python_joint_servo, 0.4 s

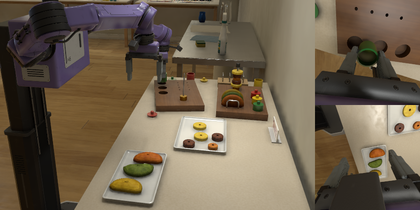R joints 127 45 66 112 -34 -101 1, 445 -153 263, 0 0 -100, 100 0 0, 94. L joints 123 89 45 113 -66 -94 -116, 417 425 91, 1 -1 -100, 20 -98 1, 45. Torso joints 811. Base. Camera 692 -1300 649, -16 91 -39, 98 17 1
right.servo_j([2.217, 0.783, 1.154, 1.953, -0.585, -1.770, 0.026])
right.gripper.move(0.094)
left.servo_j([2.152, 1.549, 0.791, 1.976, -1.144, -1.640, -2.023])
left.gripper.move(0.045)
torso.move(0.811)
base.move(0.000, 0.000, 0.000)

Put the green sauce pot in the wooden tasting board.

left.servo_j([2.154, 1.621, 0.786, 1.933, -1.176, -1.656, -2.118])
left.gripper.move(0.041)
